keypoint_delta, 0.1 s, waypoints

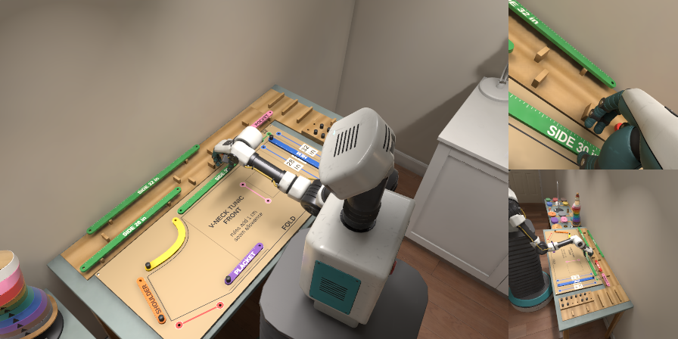R -111 1205 1093, -3 100 2, -78 -4 62, 31, tips 15 24 124, 24 70 125, 6 70 125, -10 40 64, -22 40 57. Base. Camera 1248, 0 75 66, 100 0 0

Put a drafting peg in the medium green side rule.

R534483516496500505503500500t500500500i500500500m500500500r500501500l501500501 B500500500
